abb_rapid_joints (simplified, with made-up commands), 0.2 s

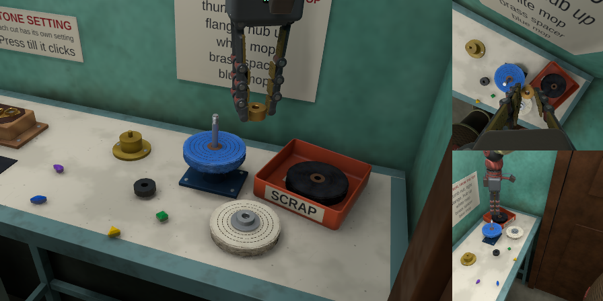R joints -1 37 19 65 0 57 -47, 760 10 151, 2 0 -100, 73 -68 1, 30. Torso joints 263. Camera 292 -268 424, 68 48 -55, 59 -81 3
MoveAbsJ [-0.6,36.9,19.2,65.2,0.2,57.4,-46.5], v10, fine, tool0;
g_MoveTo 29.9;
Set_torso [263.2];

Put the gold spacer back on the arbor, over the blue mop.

MoveAbsJ [-3.5,33.6,20.1,68.3,0.5,57.2,-43.8], v300, fine, tool0;
g_MoveTo 24.2;
